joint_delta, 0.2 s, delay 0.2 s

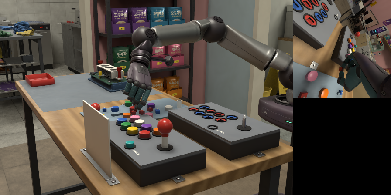R joints 40 62 73 63 -28 57 -82, 710 17 52, 38 -4 -92, 11 99 0, 3, tips 18 33 106, 19 59 108, 6 44 68, -10 40 61, -21 40 55. Torso joints 506. Camera 1038 922 363, -36 -89 -28, -92 38 -1

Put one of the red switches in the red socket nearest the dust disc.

R549423546699511421569499t499500500i500499500m500500502r500500501l500500501
